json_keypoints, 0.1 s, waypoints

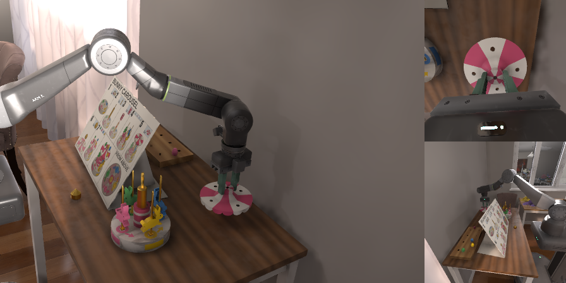R 681 -367 900, 0 0 -100, 100 1 0, 34. Base. Camera 10 -1172 1570, 53 72 -45, 83 -55 10
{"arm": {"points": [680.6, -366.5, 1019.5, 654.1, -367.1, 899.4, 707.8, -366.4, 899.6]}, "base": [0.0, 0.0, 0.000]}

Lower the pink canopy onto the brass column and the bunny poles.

{"arm": {"points": [659.8, -363.3, 1099.0, 637.6, -363.6, 979.0, 681.5, -362.9, 978.9]}, "base": [0.6, 0.5, 0.000]}
